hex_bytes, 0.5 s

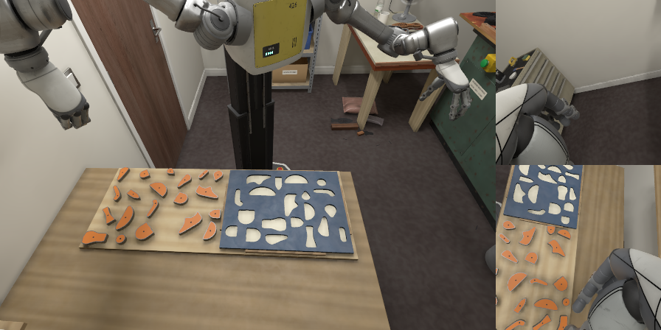R -437 364 487, -49 82 29, 68 57 -46, 7, tips 16 34 133, 17 67 133, 7 47 79, -11 44 70. L 621 574 732, 0 100 0, -51 0 86, 104, tips 9 10 133, 25 -112 135, 6 -113 135, -11 -113 131. Base. Camera 1737, -4 75 65, 100 6 0

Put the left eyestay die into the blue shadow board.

755D0CA4E63F708608D7E80680F80A8058028008017FF7F38008008008087FE7FF800800800000800800800800800800800800800800800800800800800
